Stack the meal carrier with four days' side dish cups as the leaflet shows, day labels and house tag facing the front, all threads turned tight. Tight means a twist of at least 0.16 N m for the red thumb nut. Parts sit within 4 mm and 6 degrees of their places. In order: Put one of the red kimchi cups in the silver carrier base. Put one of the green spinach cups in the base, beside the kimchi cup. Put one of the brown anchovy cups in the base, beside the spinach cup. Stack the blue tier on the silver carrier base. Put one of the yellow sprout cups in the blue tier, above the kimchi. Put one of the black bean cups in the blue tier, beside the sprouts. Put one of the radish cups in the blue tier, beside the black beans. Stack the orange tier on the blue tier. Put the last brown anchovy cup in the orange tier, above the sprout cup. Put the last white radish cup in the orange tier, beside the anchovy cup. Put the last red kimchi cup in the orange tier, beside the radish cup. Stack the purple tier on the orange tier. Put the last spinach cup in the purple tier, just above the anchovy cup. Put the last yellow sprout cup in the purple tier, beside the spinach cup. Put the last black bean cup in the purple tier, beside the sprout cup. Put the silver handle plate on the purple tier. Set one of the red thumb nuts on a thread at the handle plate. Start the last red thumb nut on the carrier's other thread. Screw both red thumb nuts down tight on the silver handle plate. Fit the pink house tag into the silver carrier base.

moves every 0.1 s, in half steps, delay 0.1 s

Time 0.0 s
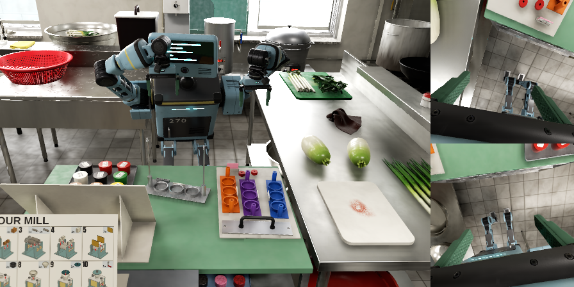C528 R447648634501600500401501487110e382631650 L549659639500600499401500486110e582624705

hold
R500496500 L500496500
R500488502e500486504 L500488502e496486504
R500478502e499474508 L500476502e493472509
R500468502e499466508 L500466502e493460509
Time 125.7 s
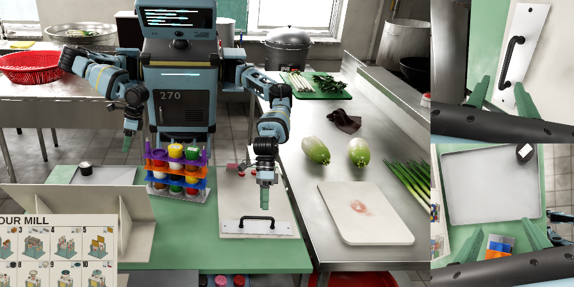C528 R414678567474596496487500599069e366602602 L546700504499585447501553585044e571637605

R410542535502520502500e432520536
R410546535500520502500e428532541
R410546533500520502500e424548545
R410546533500520502500e428552549
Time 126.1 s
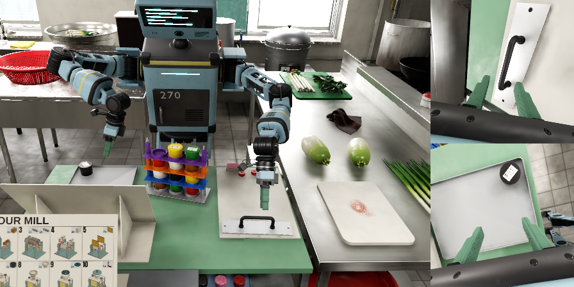C528 R395688575473596501502500600069e351607611 L546700504499585447501553585044e571637605

R410546533500520502500e432556554
R412544531500520502500e438550558
R418546529500518502500e450546554
R430548525500514502500e462544546
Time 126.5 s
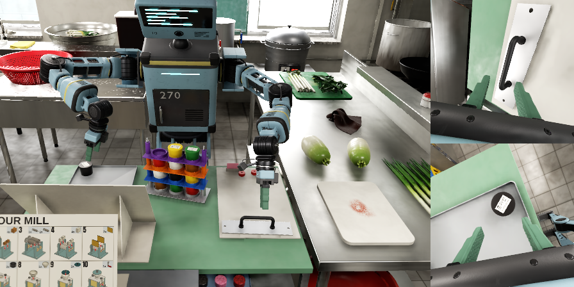C528 R376698582473596505517500598069e336619623 L546700504499585447501553585044e571637605

R454536516500510502500e476532532
R474526508500506502500e490516514
R490514502
R498504500
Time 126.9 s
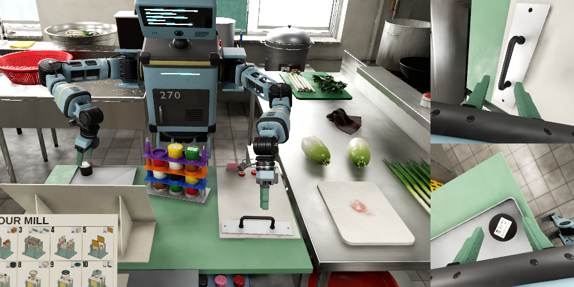C528 R367705585472596507524500597069e330626630 L546700504499585447501553585044e571637605

hold
hold
R500510500
R502520500
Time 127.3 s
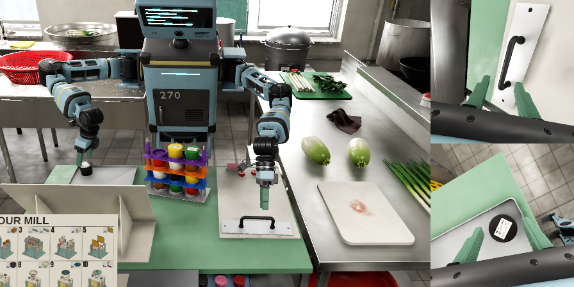C528 R367705585472596507524500597069e330626630 L546700504499585447501553585044e571637605

R502530498
R502536498500498500500
R500532500
R500524500
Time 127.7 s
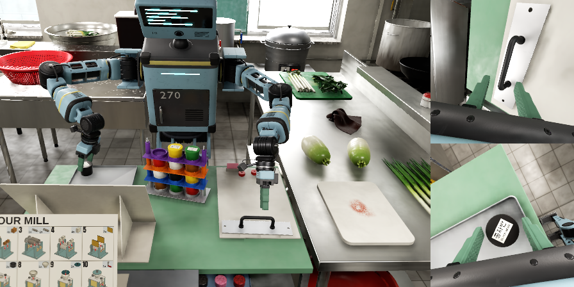C528 R367712585471596507523500597069e331628628 L546700504499585447501553585044e571637605

R500512500
hold
hold
R500500500500500500479
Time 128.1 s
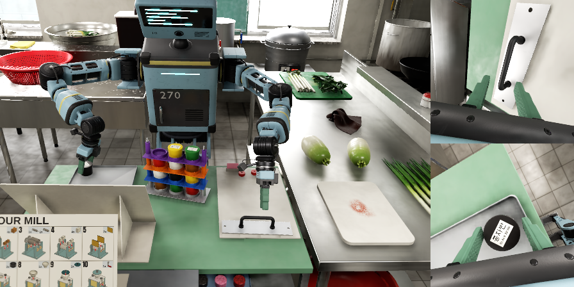C528 R367714585471596507523500597069e331629627 L546700504499585447501553585044e571637605

hold
hold
hold
hold
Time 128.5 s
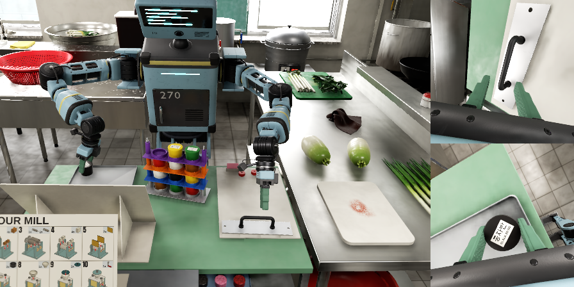C528 R367714585471596507523500597055e331629627 L546700504499585447501553585044e571637605

R502490500
R506476500500500500504
R522456498500496500500
R542444496500492500500
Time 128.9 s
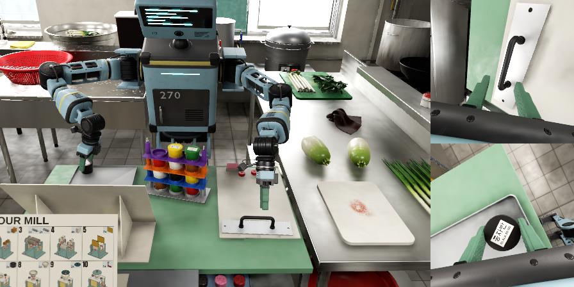C528 R368711585472596507523500597055e331628628 L546700504499585447501553585044e571637605

R566440496500488498500e526470468
R580442493500484498500e534466458
R586444493500484500500e542468452
R588446493502484498500e546470452
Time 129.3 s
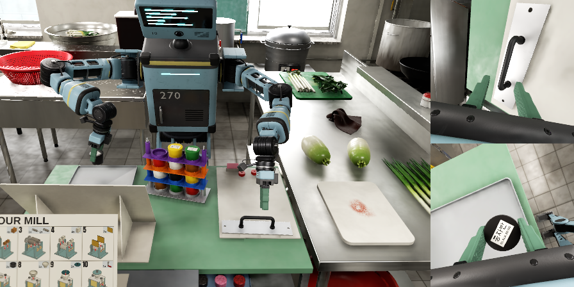C528 R383698584472596503513500599055e335623622 L546700504499585447501553585044e571637605

R588444493500484498500e554466452
R586446493500484498500
R586444493500484500500
R584442493500482500500
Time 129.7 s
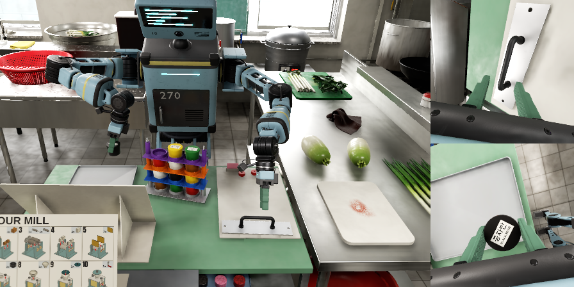C528 R402686582472596500500500600055e346616611 L546700504499585447501553585044e571637605

R584444493500482500500
R586444493500484498500e570464467
R588448491500484498500e574466469
R590452487500484500500e580468471
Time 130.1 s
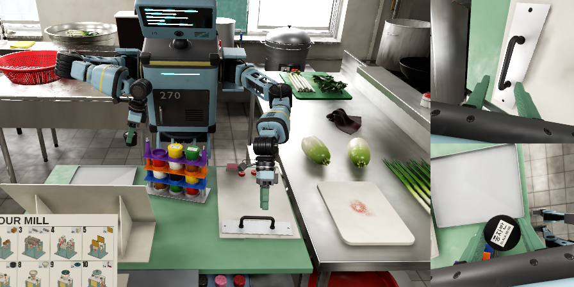C528 R420674581473596496487500599055e361608603 L546700504499585447501553585044e571637605

R592458483500484500500e584474473
R592458477500484500500
R586462467500484500500
R578462455498482500500
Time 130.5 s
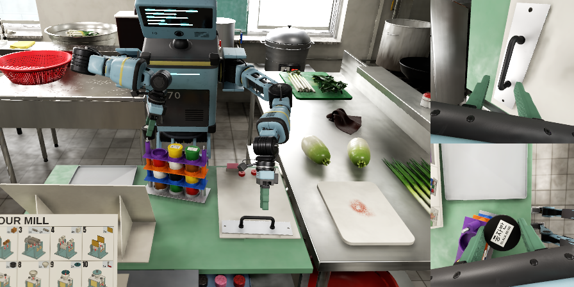C528 R440664577473596494475499597055e379603597 L546700504499585447501553585044e571637605

R556472444498482500500
R532486438498482500500
R512512446498486500500
R500532460500490500500
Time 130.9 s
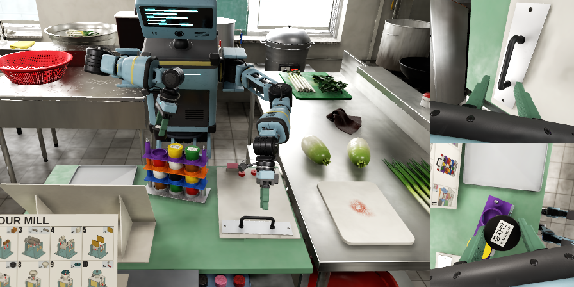C528 R451660564474596490463500593055e392602595 L546700504499585447501553585044e571637605

R496536474500494500500
R498528486
R500516496498498500500
hold
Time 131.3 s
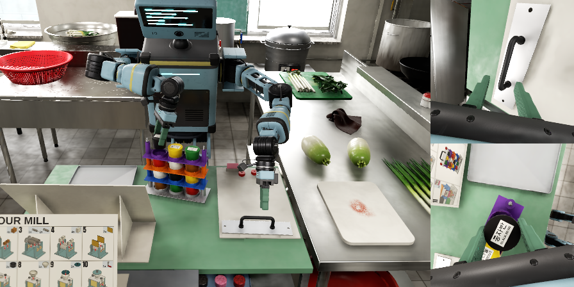C528 R450666560474596489460500592055e393606593 L546700504499585447501553585044e571637605

hold
hold
R498504496 L498506498
R498510492 L498514494
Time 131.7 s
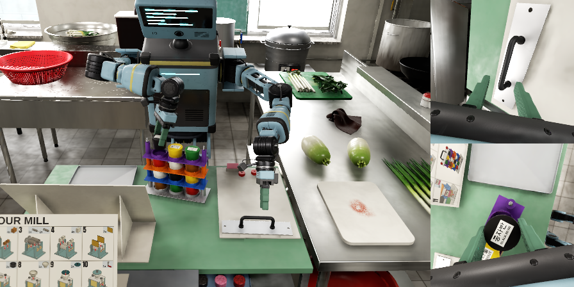C528 R450667560474596488459501591055e393607593 L546700504499585447501553585044e571637605

R498516490 L496524488
R498520492 L494528484
R498522496 L496530484
R500520498 L498528486
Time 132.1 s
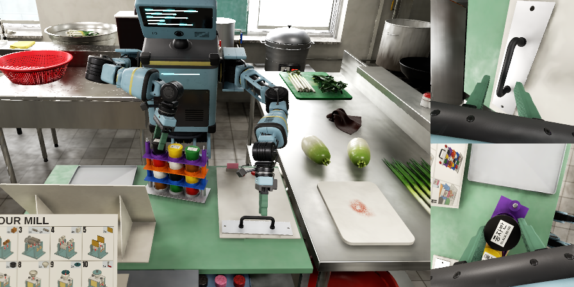C528 R450671558474596488459500591055e393609592 L545706502498585447501553585044e567640604

R500516498 L500520488
R500512500 L500514490
R500508500
hold
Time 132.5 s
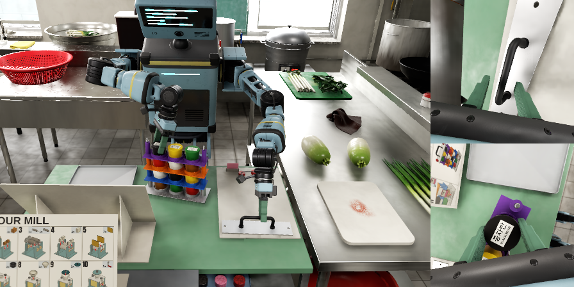C528 R450674557474596488459500591055e393611592 L545710499498585447501553585044e563644602

hold
R500500500500500500511 L500500500500500500460
L500500500500500500460
L500500500500500500460
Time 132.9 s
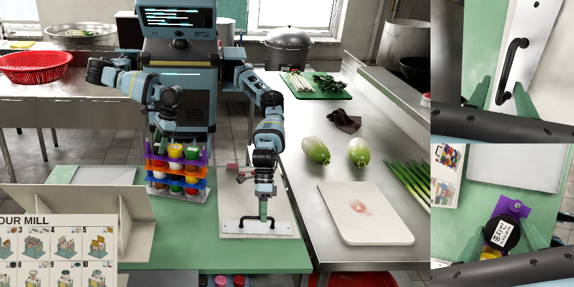C528 R450674557474596488459500591066e393611592 L545710499498585447501553585034e562644602

L500500500500500500473
hold
hold
R500498500 L500498500
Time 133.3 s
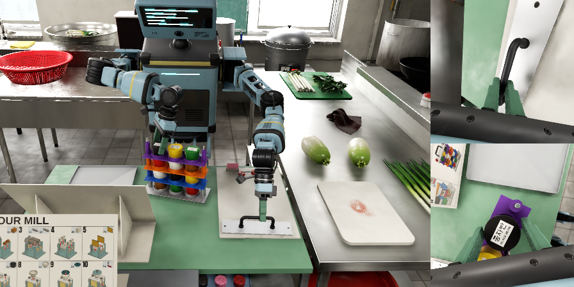C528 R450674557474596488459500591066e393611592 L545710499498585447501553585011e562644602

R500488500 L500488500
R498472502e500478506 L496474502
R492454504 L478450510498502502500e520462504
R478444510502500498500 L458434520500504502500
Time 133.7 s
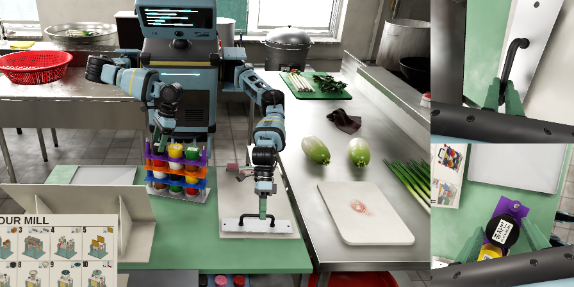C528 R449670558474596488459500591066e393609592 L544706500499585447501553585011e563643602

R450454520504500494500 L440430530500506500500
R420466527506500490500 L428432535500506500500
R402480527506500486500 L422432537500506500500
R398488525506500486500 L422432537502508502500
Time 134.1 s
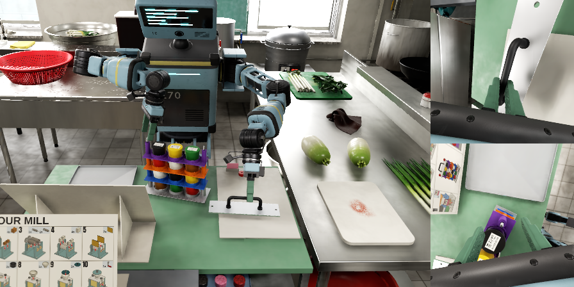C528 R437661562480597491459500591066e381604596 L531691506497585447505553585011e568633603

R396496525508500488500 L424432537502508502500e496458500
R396500525508500488500 L426432537500508500500e492458498
R396500525508500486500 L422434537500506500500e486460496
R398500525508502488500 L422436537500506500500e482462496
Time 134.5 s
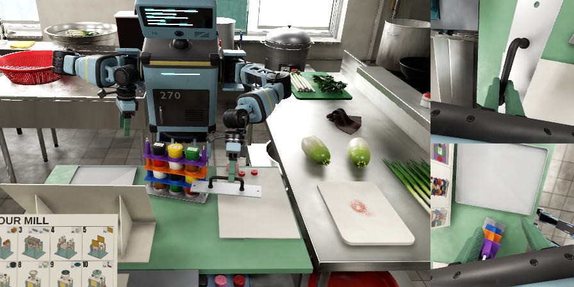C528 R417660567489599494459500591066e356607607 L517679514494585448509553584011e568624604

R402498525506502488500 L422432537500508500500e478460496
R414498523504500490500 L422430535500508502500e472460494
R438500516504500492500 L424436535500506502500
R462500508504500496500 L424432533500506500500
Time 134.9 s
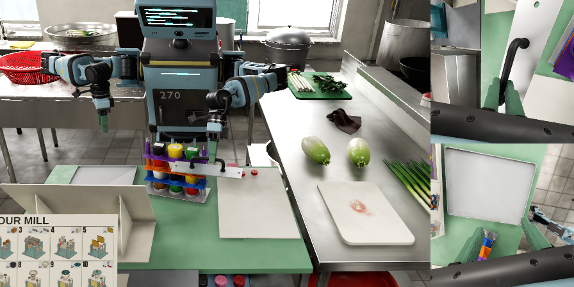C528 R394660573499600499459501591066e338613621 L498663523491585448514553584011e563616603

R482500502 L426438537500506500500
R494500500 L428442545500506500500
L438460558500506500500e480468502
L450476566500506502500e492472506
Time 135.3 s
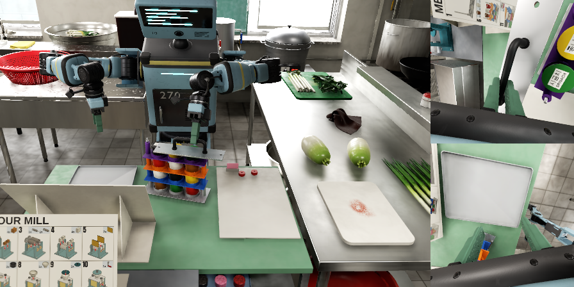C528 R391660573500600500459500591066e335614625 L483650532489585448518553583011e555608601

L470492554500506500500
L484496534
L494504516
hold
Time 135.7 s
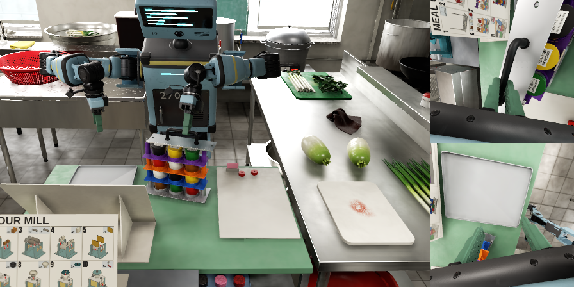C528 R391660573500600500459500591066e335614625 L477649542488585448520553582011e554604602

hold
L502498500500500502500
hold
hold
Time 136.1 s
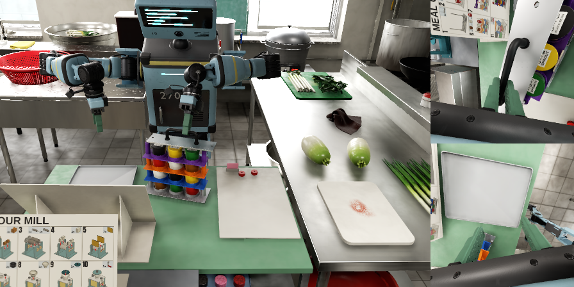C528 R391660573500600500459500591066e335614624 L477649543487585448520553582011e555604602

L494498508
L488500516
L480500526
L476500534
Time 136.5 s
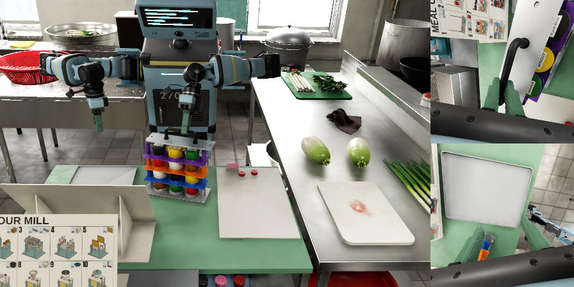C528 R391660573500600500459500591066e335614624 L476649544487585448520553582011e555604602

L474502536500500498500
L476504532
L484510520
L494512508
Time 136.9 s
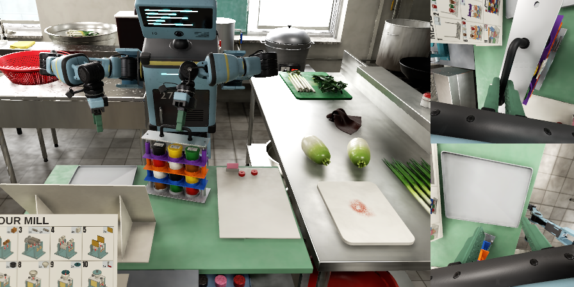C528 R391660573500600500459500591066e335614624 L470650552488585448520553582011e552603602

L500510502
hold
hold
hold
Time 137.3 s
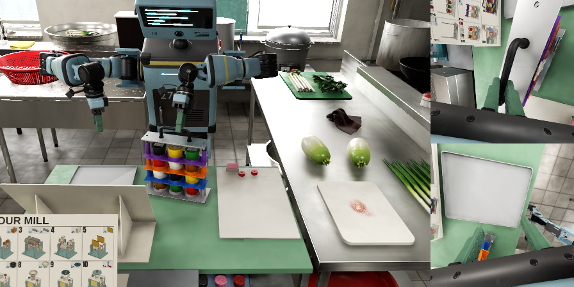C528 R391660573500600500459500591066e335614624 L470652552488585448520553582011e552604602

L500500500
L500506500e498498500
L500510502502498500500e498498500
L498510502e500500500
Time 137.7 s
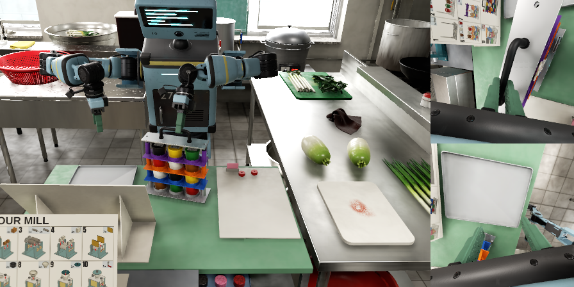C528 R391660573500600500459500591066e335614624 L470653552488585449520553582011e551604602

L498508500
L500510500
L500512502
L500510502
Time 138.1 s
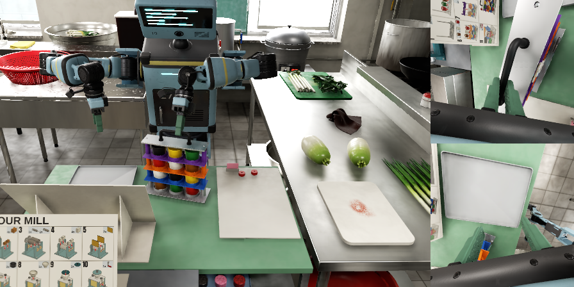C528 R391660573500600500459500591066e335614625 L470655552488585449520552583011e551604601

L500510500
L500510500
hold
hold
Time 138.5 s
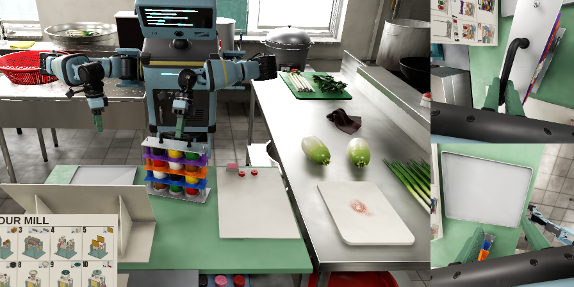C528 R391660573500600500459500591066e335614624 L470658552488585449520552583011e551605601

hold
hold
L500500500500500500521
hold
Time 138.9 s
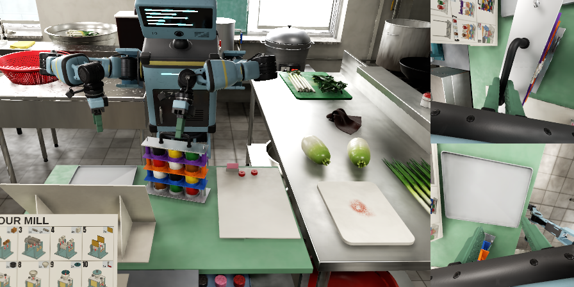C528 R391660573500600500459500591066e335614624 L470658552488585449520552583011e551606601

hold
hold
L500500502
L502490508
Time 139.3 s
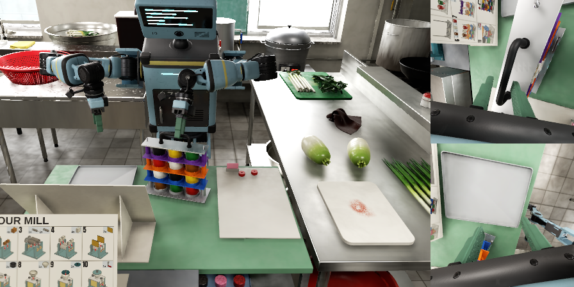C528 R391660573500600500459500591066e335614624 L470658552488585449520552583032e551606601

L504478514
L512468526
L522464536504500500500
L542482544508500500500
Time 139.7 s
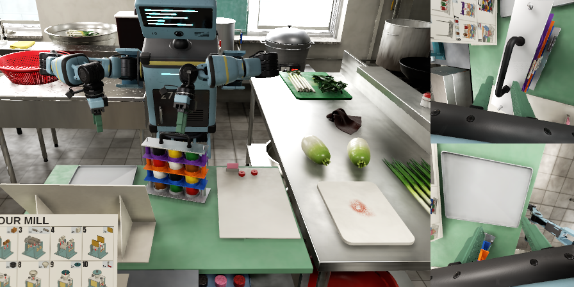C528 R391660573500600500459500591066e335614624 L471654556488585449520552583032e553603602

L560510548512498498500e556496526
L572536543516498498500
L576552539520498498510
L578568535522498496500
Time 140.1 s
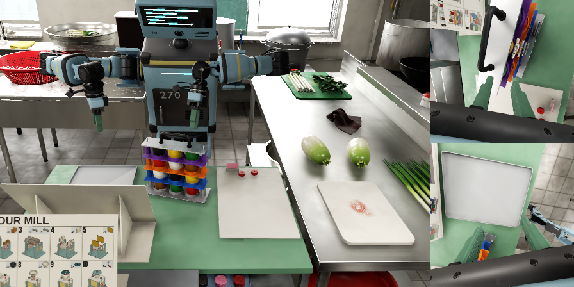C528 R391660573500600500459500591066e335614625 L485656566490590457519544588032e564603607

L574570529520498496500
L574572527520498496500
L574574527520498496500e550536528
L574574527520498496500e550534532
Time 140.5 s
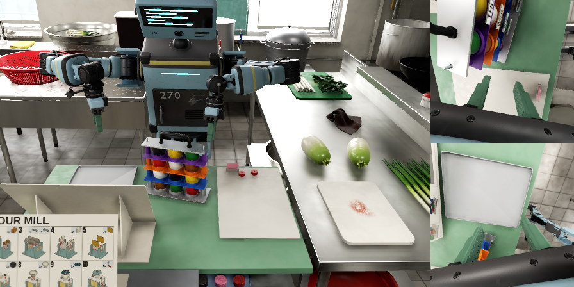C528 R391660573500600500459500591066e335614625 L502671572493596471519530594042e577612612

L574572527520498496500e546538532
L574572525518498496500e542536534
L572574525518498496500e536534532
R500500500 L572572525518496496500e536532534
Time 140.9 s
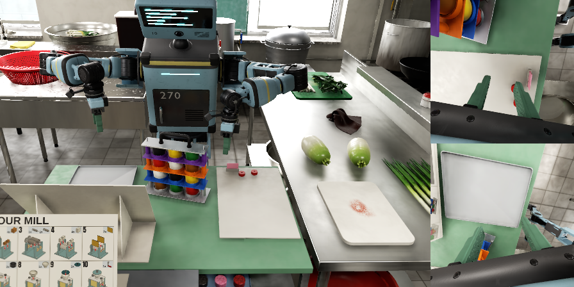C528 R391659573500600500459500591066e335614625 L518687578496599485518516597042e587620620

L568576528518496496500e530534530
L558574524516498496500e520532522
L546568518512500498500e512526514
L530552512508500498500
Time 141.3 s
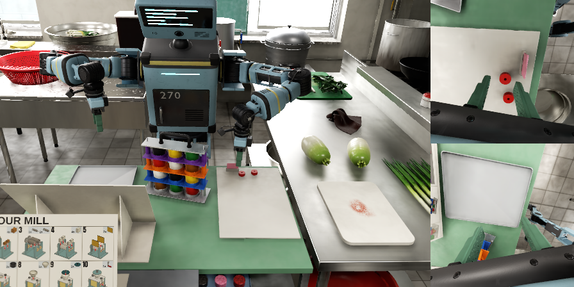C528 R391659573500600500459500591066e335614625 L530702582499600496517504599042e594627626

L514534506
L504514502
hold
hold
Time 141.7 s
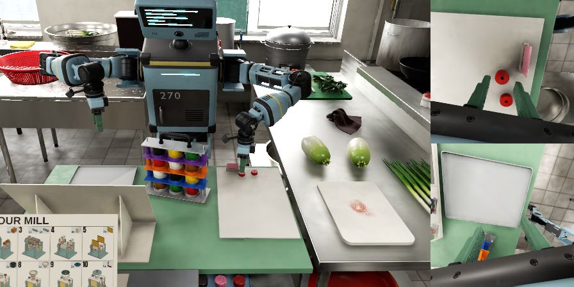C528 R391660573500600500459500591066e335614624 L534710584499600500517500599042e595630627

hold
L500508500
L500516500
L500526502
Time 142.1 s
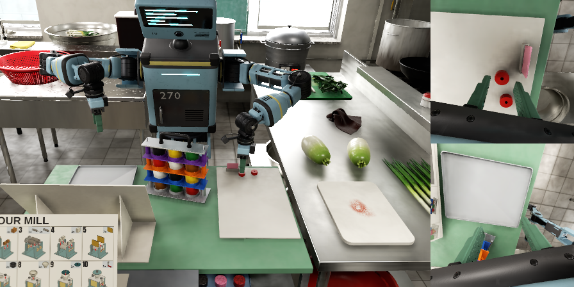C528 R391660573500600500459500591066e335614624 L534711584499600500517500599042e594631627

L500532502
L500530502
L500520500
L500510500
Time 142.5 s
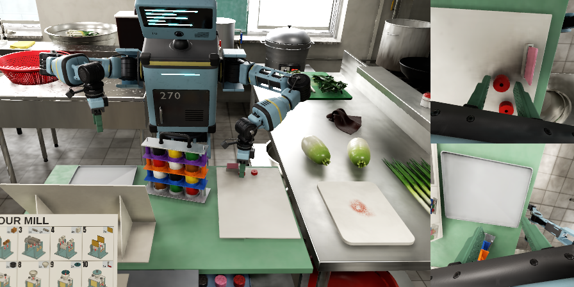C528 R391660573500600500459500591066e335615624 L534717584499600500517500599042e594633626

hold
hold
L500500500500500500460
L500500500500500500460
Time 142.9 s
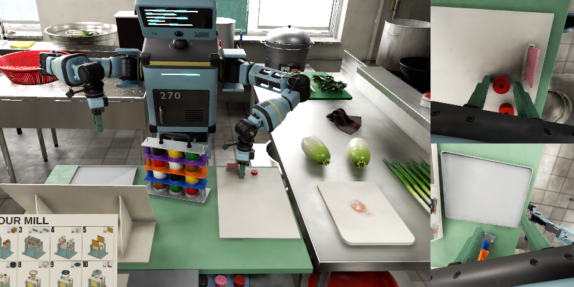C528 R391660573500600500459500591066e335614624 L534718584499600500517500599041e594634626

L500500500500500500465
hold
L500498500
L500488500
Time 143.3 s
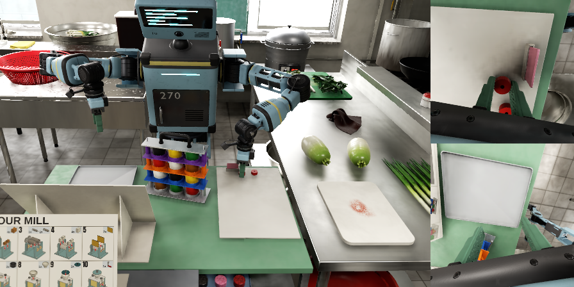C528 R391660573500600500459500591066e335614624 L534718584499600500517500599026e594634626

L498472498500498500500
L486446494500496500500
L472428490500494500500
L450424484500490500500e474462470
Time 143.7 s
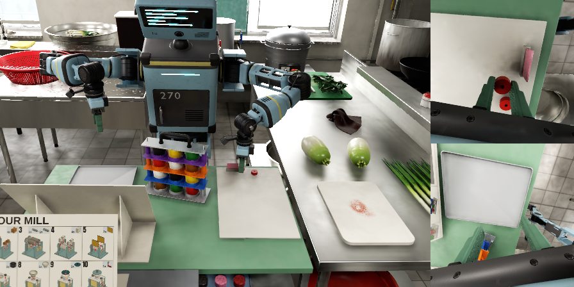C528 R391660573500600500459500591066e335615624 L532709583499600499515501599026e594632626

L430430481502486500500
L416438481502482498500
L408446483500482500500
L406448489500482500500e436468448
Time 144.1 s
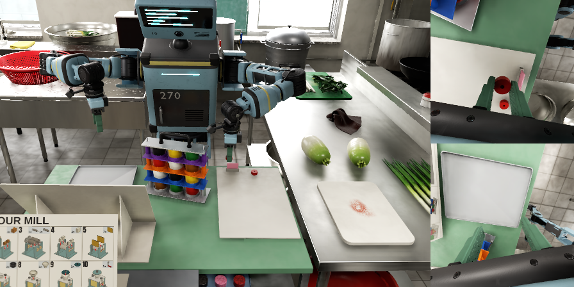C528 R391660573500600500459500591066e335614624 L517695580500600500504500600026e586624617

L408448497500482500500
L406448499500482500500
L406452501500482500500
L404450501500482500500e422468465
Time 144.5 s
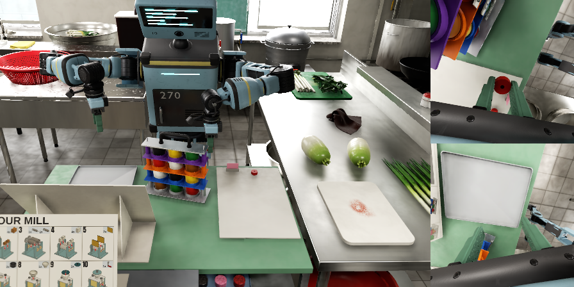C528 R391660573500600500459500591066e335614624 L496684579500600500490500599026e571618606

L404452501500482500500e420466471
L402454497500482502500e416470475
L402452495498482502500
L408448493498482500500
